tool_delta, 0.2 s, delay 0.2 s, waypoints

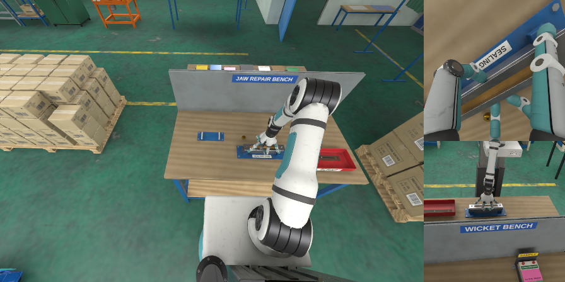R 348 878 542, 0 100 0, 3 0 100, 45, tips 0 -33 136, 102 -36 138, 16 25 132, -15 24 132, -95 -36 142. Base. Camera 944, 0 83 56, 100 0 0

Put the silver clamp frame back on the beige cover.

R500500502499500500514t500495505i507499494m507507508r493508507l492501495 B500500500
